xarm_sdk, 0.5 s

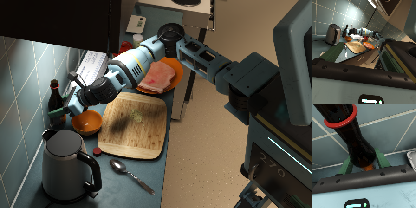R 476 -688 87, 58 -58 -57, -71 -70 -1, 58. L 383 86 376, -15 -99 -7, -95 13 27, 110. Camera 848 180 992, -52 -52 -68, -78 62 12
right.set_servo_cartesian([476.4, -688.3, 87.2, -178.9, -55.3, -46.4])
right.set_gripper_position(445)
left.set_servo_cartesian([382.6, 85.9, 376.5, 104.4, -73.6, -22.5])
left.set_gripper_position(850)

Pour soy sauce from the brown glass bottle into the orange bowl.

right.set_servo_cartesian([476.2, -688.2, 87.3, -178.2, -55.2, -47.0])
right.set_gripper_position(368)
left.set_servo_cartesian([382.6, 86.0, 376.5, 104.4, -73.6, -22.5])
